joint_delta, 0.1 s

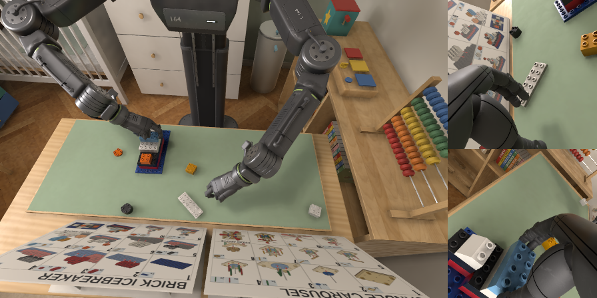R joints 60 57 -87 107 99 -48 -54, 401 -143 96, 0 -1 -100, -3 100 -1, 64, tips 13 4 104, 20 81 106, 5 80 105, -8 35 47, -18 35 43. L joints 75 31 -100 63 118 -42 -55, 589 131 87, 0 0 -100, -33 94 0, 50, tips 12 -7 104, 20 -70 105, 6 -71 105, -9 -34 55, -18 -32 50. Torso joints 740. Base. Camera 803 132 700, -51 0 -86, -5 100 3

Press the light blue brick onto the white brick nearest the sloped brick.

R526504514521505474530516t500487499i500507499m500510500r500498502l500499501 L499500501499501500499501t500500500i500499500m500500500r500500500l500500500 B500500500
